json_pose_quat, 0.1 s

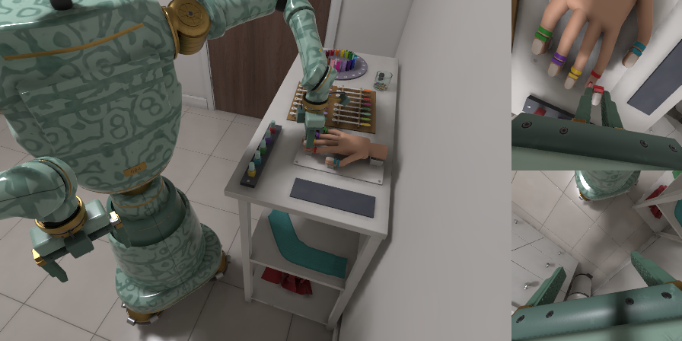R 380 -154 940, 0 0 -100, 0 100 0, 110. L 318 469 874, 0 1 -100, 80 -60 0, 16. Base. Camera 800 -73 1486, -56 40 -72, 59 81 0
{"right": {"position": [0.380, -0.154, 0.940], "rotation": [0.001, 0.000, -1.000, 0.000], "gripper": 0.110}, "left": {"position": [0.318, 0.469, 0.874], "rotation": [0.003, -0.895, -0.446, -0.001], "gripper": 0.016}, "base": [0.000, 0.000, 0.000]}

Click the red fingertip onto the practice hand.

{"right": {"position": [0.380, -0.154, 0.939], "rotation": [0.000, 0.000, -1.000, 0.000]}, "left": {"position": [0.302, 0.475, 0.875], "rotation": [0.003, -0.950, -0.313, -0.002], "gripper": 0.008}}
